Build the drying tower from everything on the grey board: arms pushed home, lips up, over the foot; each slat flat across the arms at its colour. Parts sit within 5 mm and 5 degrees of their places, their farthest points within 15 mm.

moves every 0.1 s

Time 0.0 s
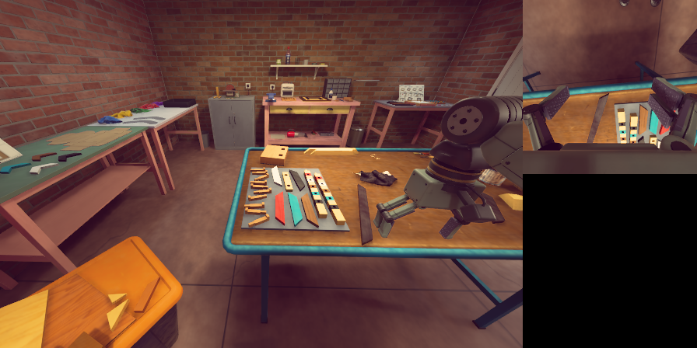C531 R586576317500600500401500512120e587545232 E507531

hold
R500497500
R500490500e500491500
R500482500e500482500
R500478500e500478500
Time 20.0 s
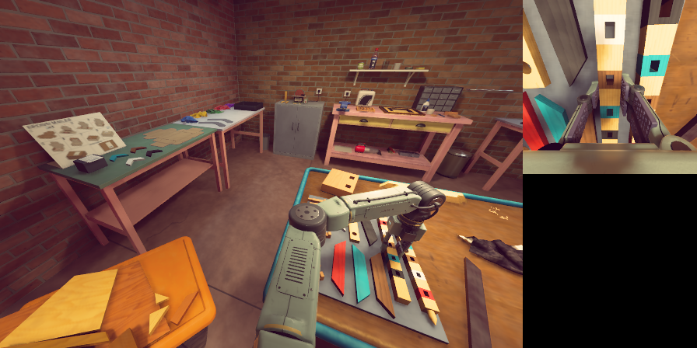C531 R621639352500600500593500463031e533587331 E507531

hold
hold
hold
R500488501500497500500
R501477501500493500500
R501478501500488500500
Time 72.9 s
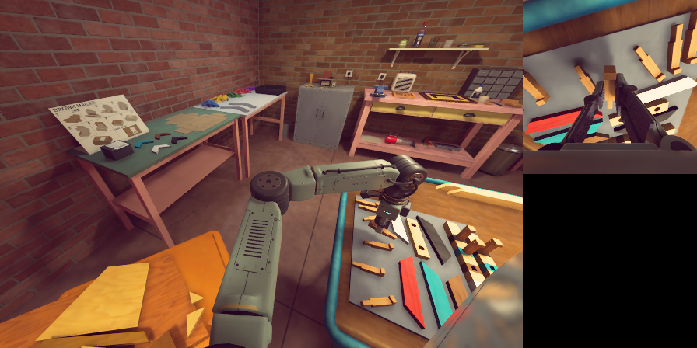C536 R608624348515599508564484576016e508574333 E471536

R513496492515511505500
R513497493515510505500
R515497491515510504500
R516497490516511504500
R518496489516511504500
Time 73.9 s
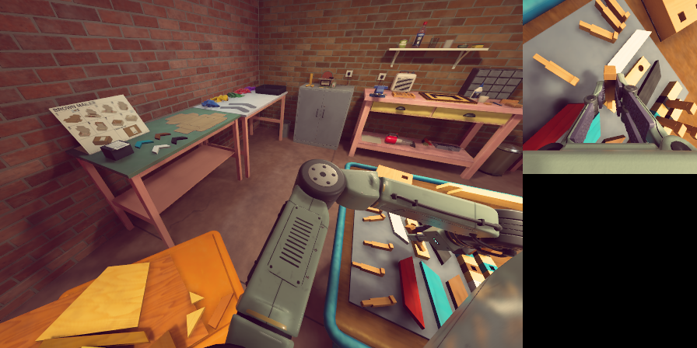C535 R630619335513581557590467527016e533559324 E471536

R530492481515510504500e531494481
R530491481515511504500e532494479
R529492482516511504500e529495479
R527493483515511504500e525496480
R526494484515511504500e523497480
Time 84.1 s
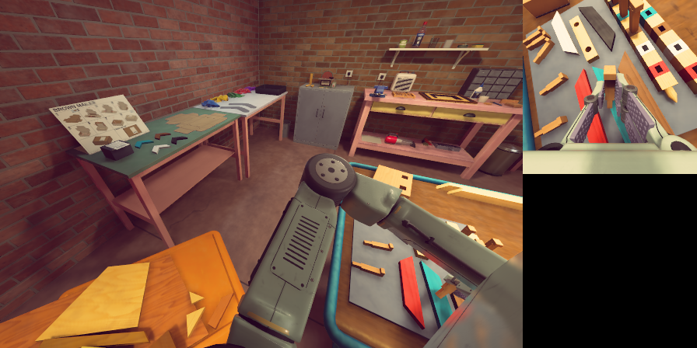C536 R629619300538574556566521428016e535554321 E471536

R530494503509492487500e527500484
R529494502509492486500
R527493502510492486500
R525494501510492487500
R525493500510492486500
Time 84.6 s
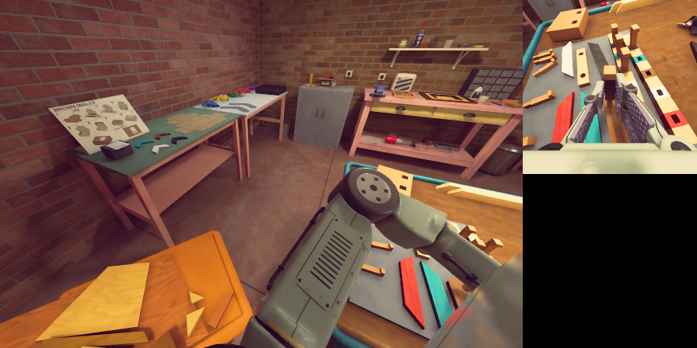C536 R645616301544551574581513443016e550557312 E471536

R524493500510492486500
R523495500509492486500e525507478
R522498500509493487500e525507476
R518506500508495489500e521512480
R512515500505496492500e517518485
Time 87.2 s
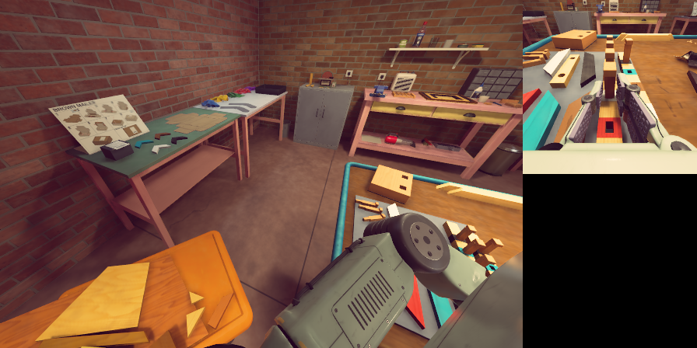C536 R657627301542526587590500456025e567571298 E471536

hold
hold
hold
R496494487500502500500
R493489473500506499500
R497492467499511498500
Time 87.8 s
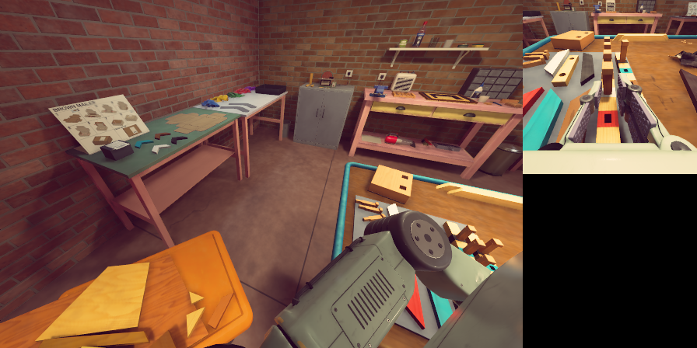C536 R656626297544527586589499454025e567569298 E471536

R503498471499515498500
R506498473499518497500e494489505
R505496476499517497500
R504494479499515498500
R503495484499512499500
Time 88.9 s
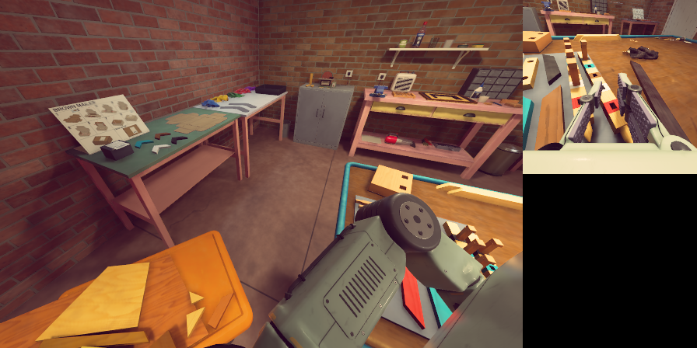C536 R658622278575525562565493424025e562562302 E471536

R507497496497504497500
R511495494496506496500
R514492492495509495500e495495504
R517489490494511494500
R518486487494513494500
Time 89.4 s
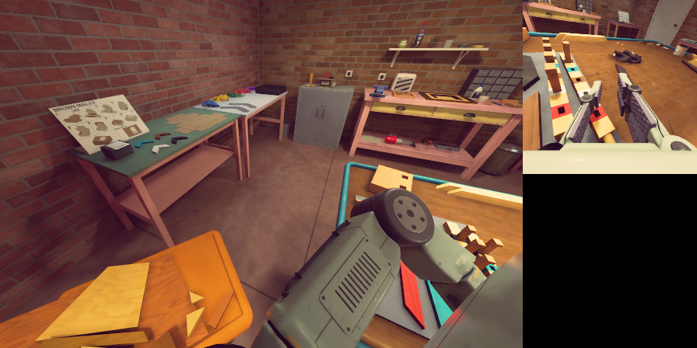C535 R665618275584523549553482417025e560561304 E471536

R519484484493515493500
R518481481493517493500e489496510
R516479478493519493500e488494510
R513477476493521494500e486495512
R510477474494523495500e484495513
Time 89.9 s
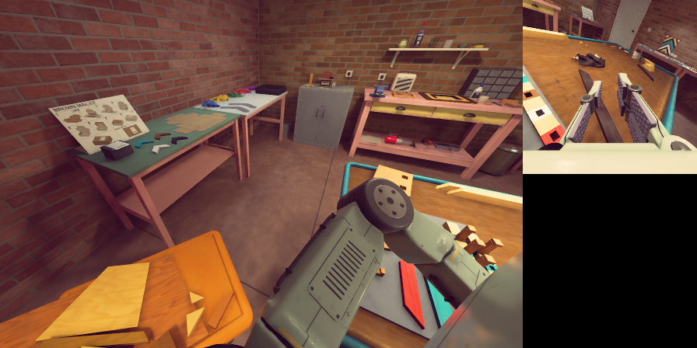C535 R674607264597516516521466409025e554560309 E471536

R504478473496524496500e483495513
R498480473497525498500e483497513
R492483475499525500500e482496513
R486489478501525502500e481496513
R481495481504524505500e481497512
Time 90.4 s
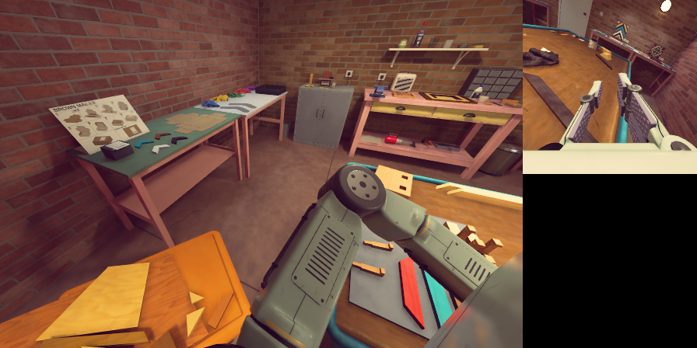C536 R672598250595514471479462410025e545557316 E471536

R476501487506523507500e480497512
R471507493508521509500
R468514502511519512500
R466519510513517514500e479497510
R465523518514513515500e480497509
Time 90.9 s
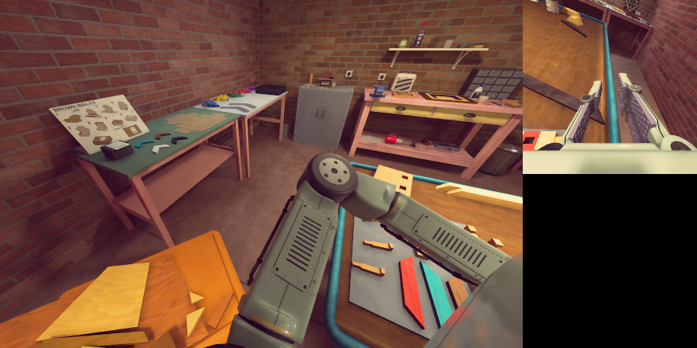C536 R657602248573539444453469417025e534554321 E471536

R464525527516510516500e481497508
R464525535517508517500e481496507
R465524541517505517500e482496506
R466521545517502517500e483496505
R467518547518500516500e484496504
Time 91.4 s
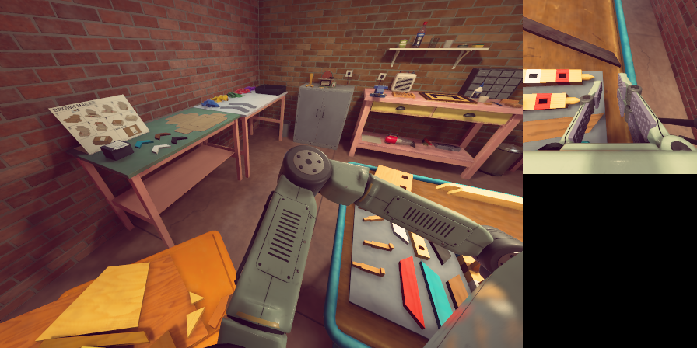C536 R637615267550574454451480415025e523552325 E471536

R469515548517498515500e486496503
R470511548516496514500e487496503
R473507543514496512500e489496502
R476505539513496511500e491496501
R478503535511495510500e492497501
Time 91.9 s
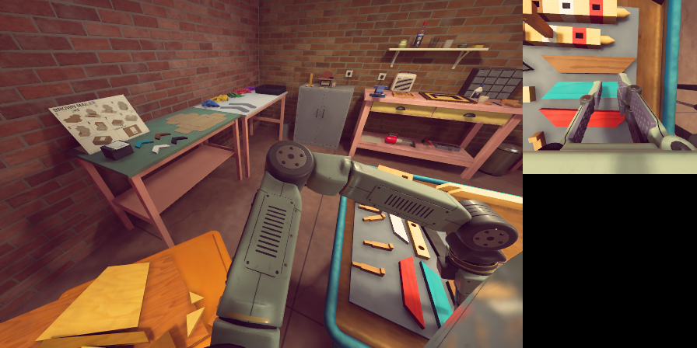C536 R623621290533592478459493409025e516550327 E471536

R482501528509496508500e494496500
R486500521507497506500e496497500
R490499515506497504500e497499500
R495500508
hold
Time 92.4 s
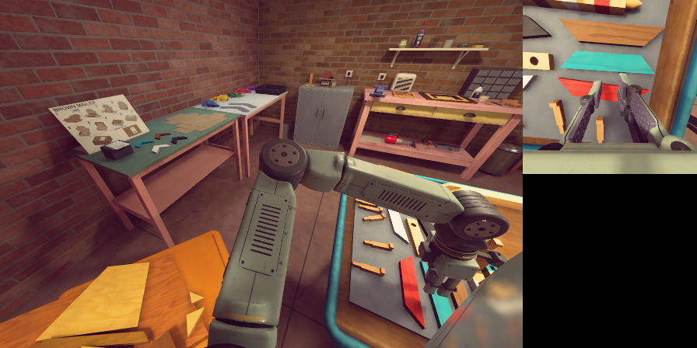C536 R615621302523597493466502406025e513549327 E471536

hold
hold
hold
R490501506502500505500e500504502
R479503513503500510500e498507503
R472506517504500513500e497502501
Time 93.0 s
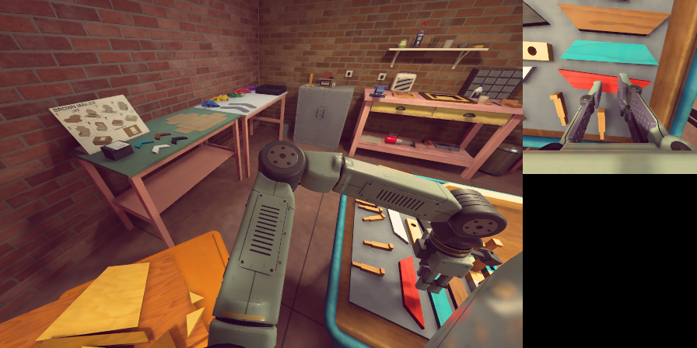C535 R610621305516599495465501406025e513551328 E471536

R468507519505500514500e498504502
R469504519506500515500e500505502
R472502518506500516500e505500499
R476499515505500516500
R479497514505500515500
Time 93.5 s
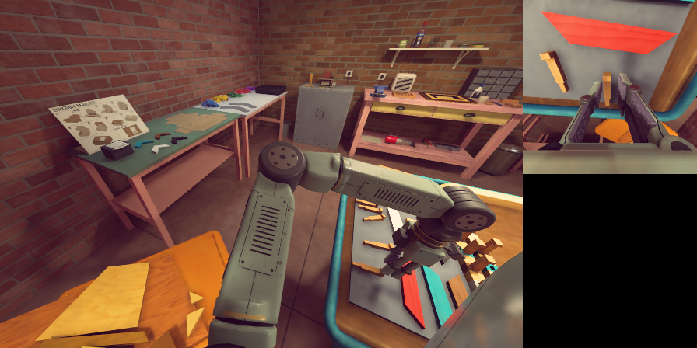C536 R594623315488599505465500406025e513551328 E471536

R485505510504500512500
R491514506503500508500
R496511504502500504500
hold
hold
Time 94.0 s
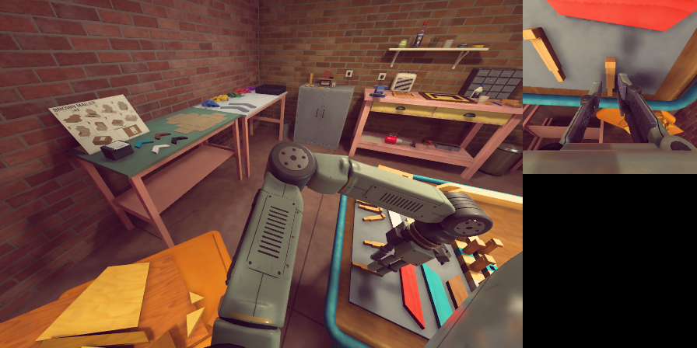C535 R590627318475596510465500406025e517551327 E471536

hold
hold
R500508500
R500516499
R500519499
R500517500
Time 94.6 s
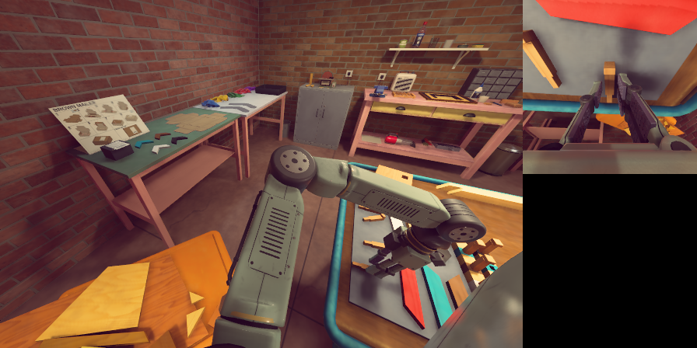C536 R590631318475596509465500406025e518554327 E471536

R500510500
hold
hold
R500500500499500500475
hold
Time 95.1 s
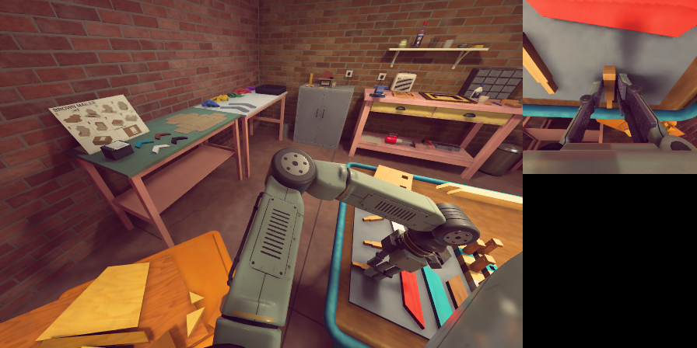C536 R589635318475596509465499406024e518555328 E471536

hold
hold
hold
hold
hold
hold
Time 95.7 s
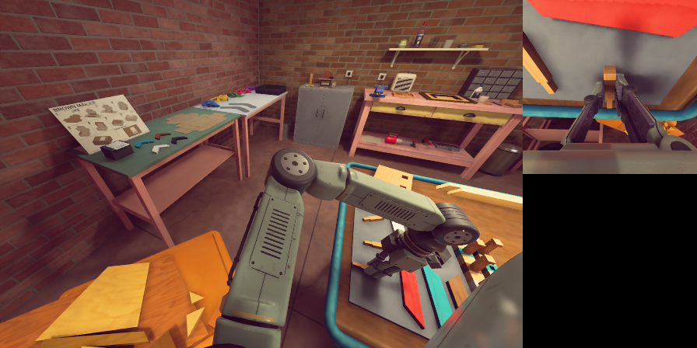C536 R589635318475596509465499406016e518555328 E471536

R503486499502498497500
R507473497503495493500
R511475494504493489500e488497502
R514485492505491487500e489505504
R515493492505490486500e492501502
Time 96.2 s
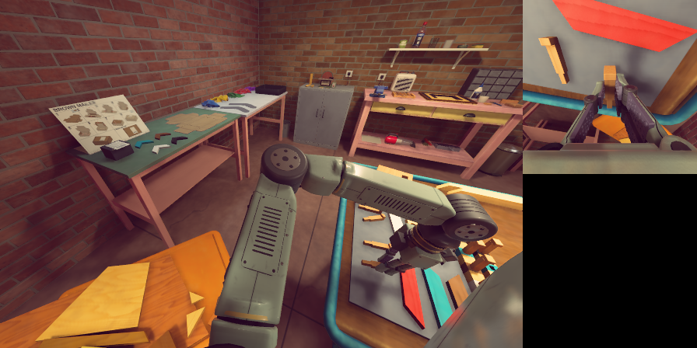C535 R593626316487598512473508404016e514553328 E471536

R516496492506490485500
R516497492506489485500
R517498492506489485500
R518499491506490485500e500502501
R519499490506490485500e504514504
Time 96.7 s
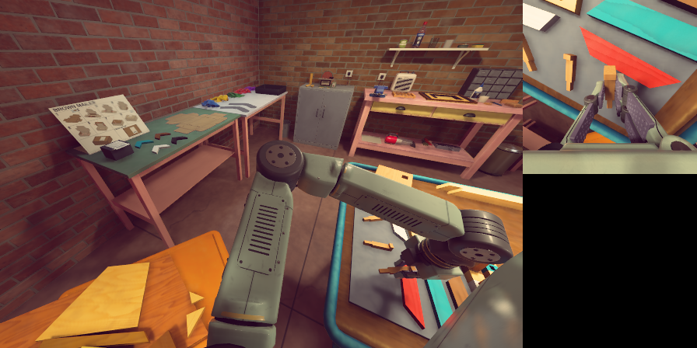C535 R603624311513596525500525403016e512551328 E471536

R520498491505490485500e506513503
R522498491506490485500e511505499
R523497490506490486500
R524497489506489485500
R525497488506489485500
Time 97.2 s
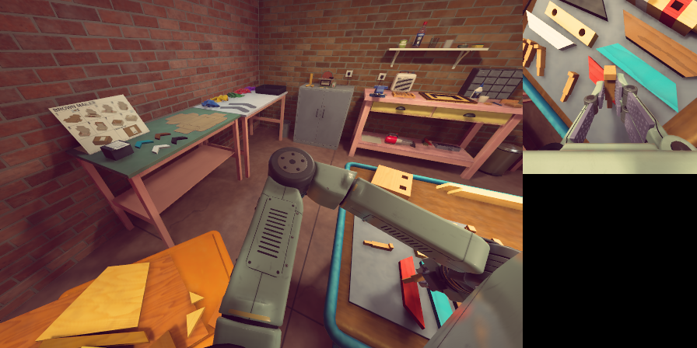C535 R616622306532586540527532409016e519554327 E471536

R527496488506489485500
R527496489506489486500
R526496489506489485500
R525495489506490485500
R524494489506490485500
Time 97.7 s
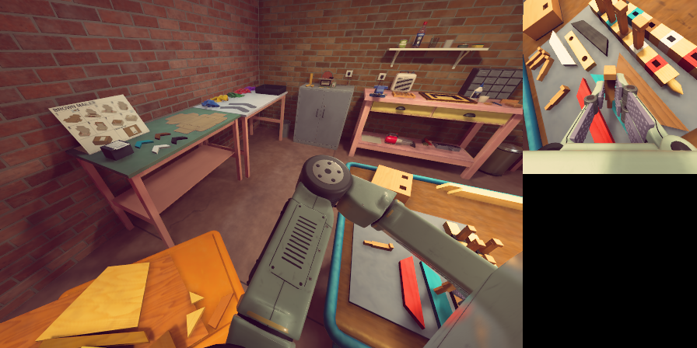C536 R630620299544570557554530421016e536556321 E471536

R522495489506489485500
R521495489506489485500
R520493490506490485500e529500479
R518493490505490485500e527498478
R517492490505490485500
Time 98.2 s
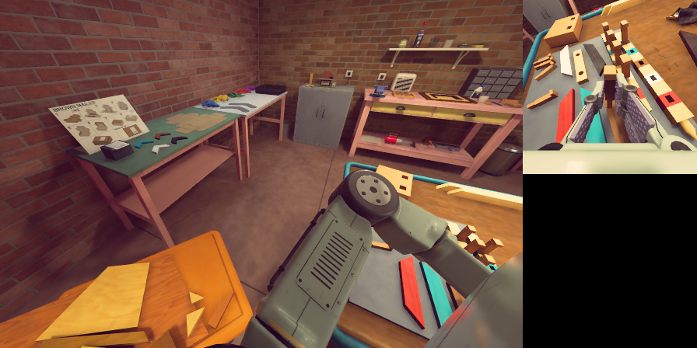C536 R642617294548549573575519437016e552558311 E471536

R516493490506489486500e527503475
R515494491506489486500e527498471
R515497490506490486500e526498469
R513507492504492488500e523501471
R509515494503494491500e519504475
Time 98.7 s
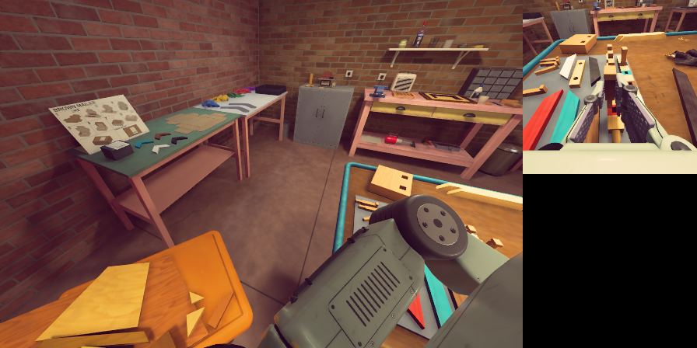C535 R649615289543531585588505453016e567559295 E471536

R504512497502497495500e510505487
Re503502496
hold
hold
R500502500
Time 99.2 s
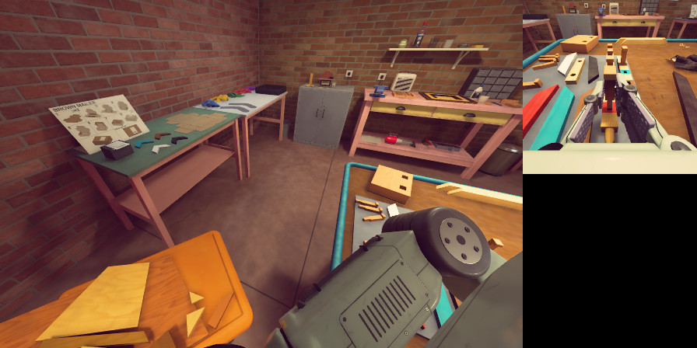C536 R651618288542526587590500457016e569560292 E471536

R500504500499500500500
R500506500
R500508501499500500500
R500512500498500501500
R500515500
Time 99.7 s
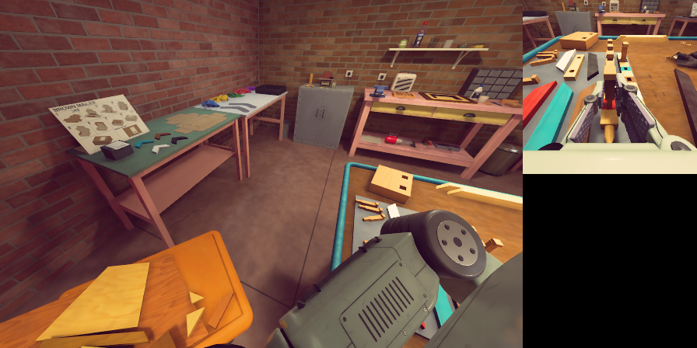C535 R651622288542528587590499457016e570562292 E471536

R500520500498501501500
R500521499
R500515499499500501500
hold
hold
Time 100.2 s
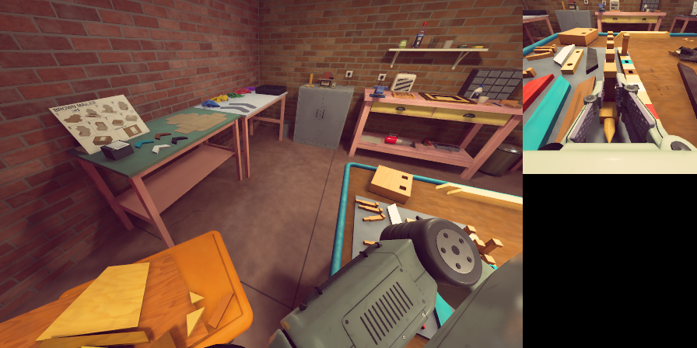C535 R651627288542527587590499457017e571566292 E471536

hold
R500504500499501501500
R500501500499501500510
R500500500499500500509
R501499500500500500500
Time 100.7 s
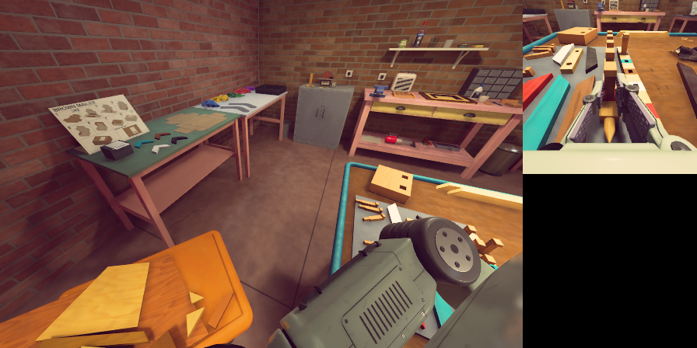C536 R651627288542527587590499457022e571566292 E471536

hold
R500500500
hold
hold
R496492489500501500500
R494482479500502500500e502479489
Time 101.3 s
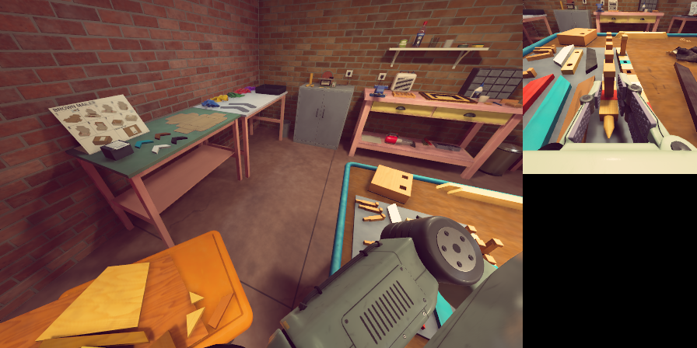C536 R650625285543527586589499455025e571565291 E471536

R498471483499503500500e498466489
R503464493499503500500e493468496
R499467500500499500500e492477500
R493474503501496501500
R494485502
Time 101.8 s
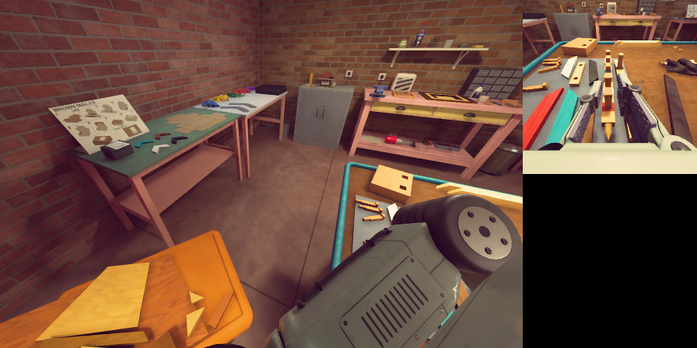C535 R649609282543528586589500455025e568551289 E471536

R498496501500498500500
hold
hold
hold
hold
B498498497
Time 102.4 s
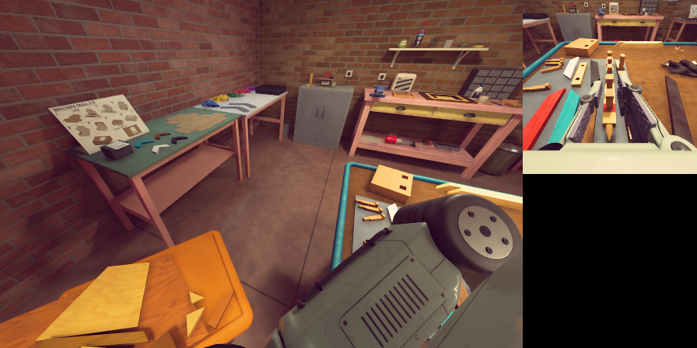C536 R648608283542528587590499457025e568550289 E471536

B493492490
B486484480
B480476471
B474470464
B471466459
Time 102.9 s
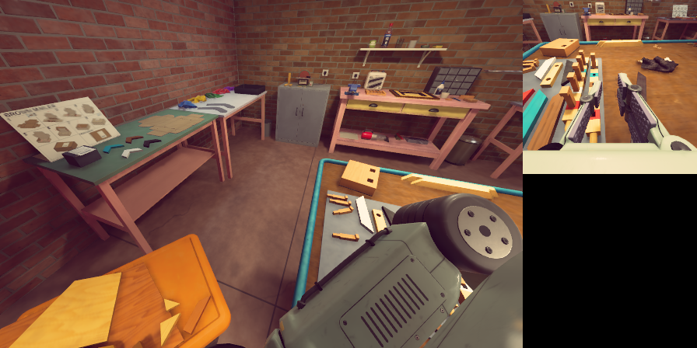C536 R648608283542528586590499456025e564550290 E471536

B470465457
B470466458
B473469462
B478475469
B485482477
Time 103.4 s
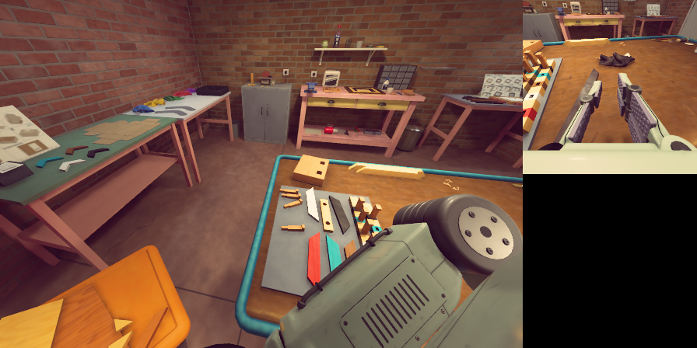C536 R648609283542528587590500457025e565551289 E471536

B491490487
B498496495
B502495496
B503488492
B503481487
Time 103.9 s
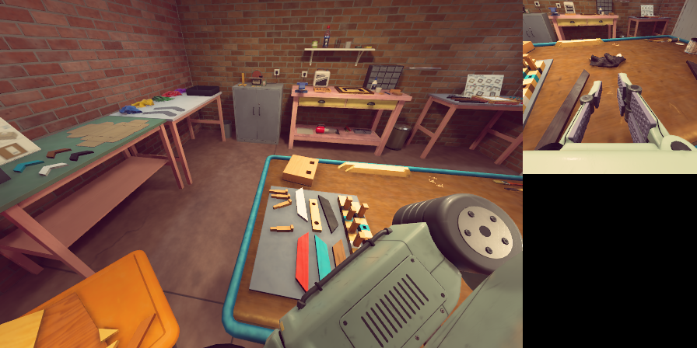C535 R648608283542528587590499457025e567550288 E471536

B504475482
B504470478
B505465475
B506462473
B506460472
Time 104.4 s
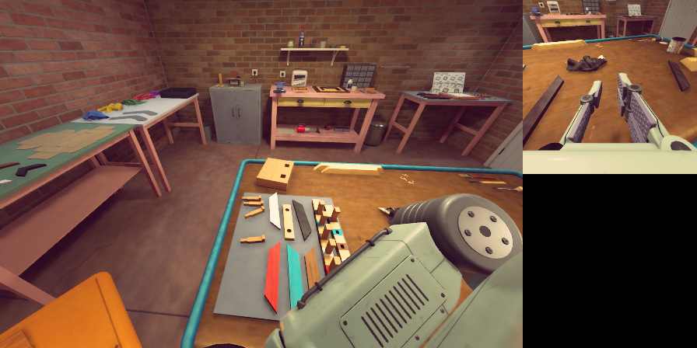C536 R648608283542528586590499457025e565550288 E471536

B505460471
B505461471
B506463472
B506465475
B505469478
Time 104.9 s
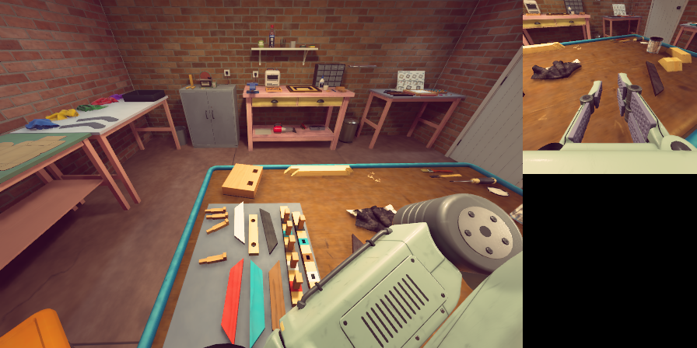C536 R648609282542528587590499457025e566550288 E471536

B504475481
B503480485
B502487490
B501493495
hold
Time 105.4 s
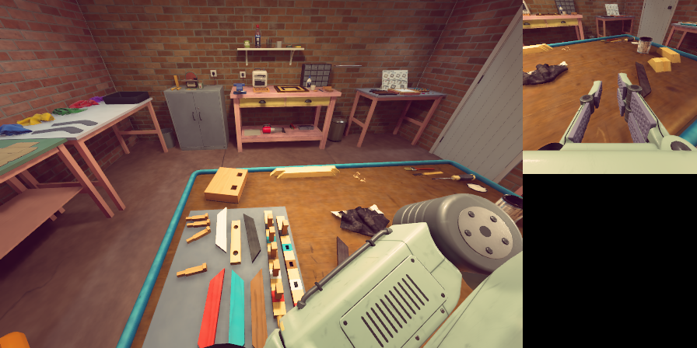C536 R648608283542528587590500457025e568551289 E471536

hold
hold
hold
R498500502
R485500511497499501500
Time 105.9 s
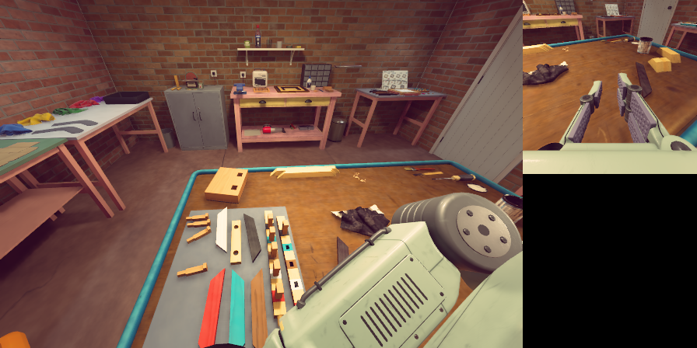C535 R647609283542528586590499457025e568550289 E471536

R471501521495499502500
R461501529493498502500
R457502532492498502500
R455502533492498503500
R454502534492497503500e454497538
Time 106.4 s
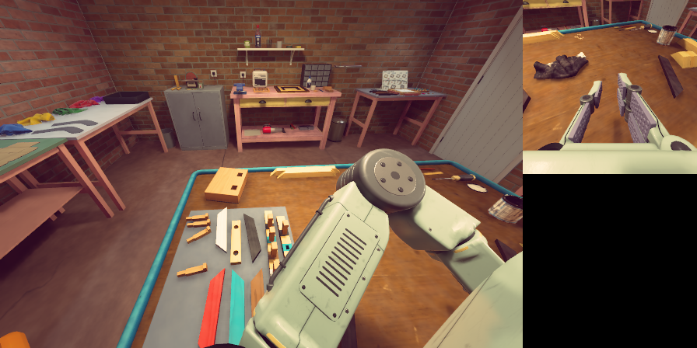C536 R628609297539540583591498459025e550544306 E471536

R454502534492497503500e450503538
R455502534492497503500e446510537
R455502533493497503500e442509533
R455502534493498502500e439505525
R455502533492498502500e435513523
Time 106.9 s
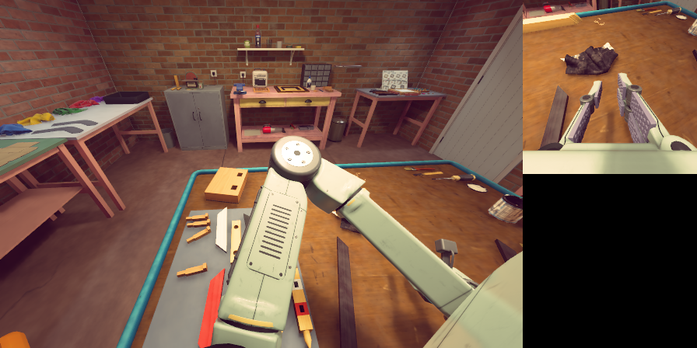C536 R602610316533554578593496463025e518547325 E471536

R455502533492497503500e433514518
R455502533493497503500
R455501533493498502500
R455502533492498502500
R456503532492498503500
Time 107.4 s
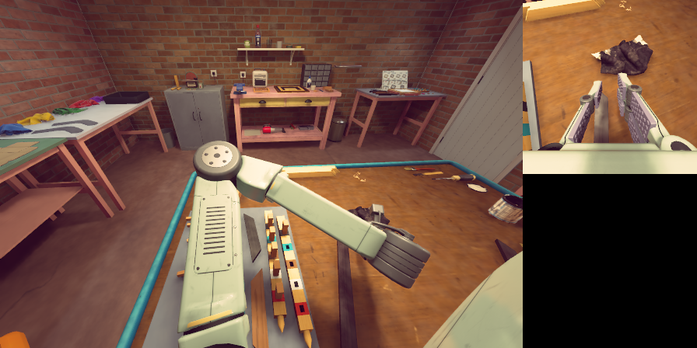C536 R575611335527567569595495468025e481551328 E471536

R454502533492497503500
R454502533493497503500
R454502533493498503500e446503478
R456502532492498502500e453503476
R456501532492498502500
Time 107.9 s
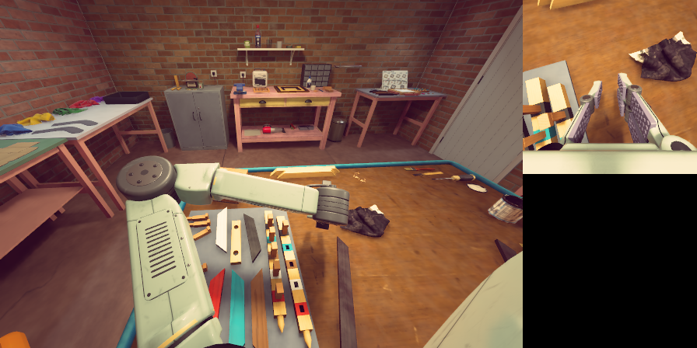C535 R550612353521578559596495473025e449554318 E471536

R455501533493498503500
R455501533493498503500
R456501532492498502500
R455501532492497502500
R454501532493497503500
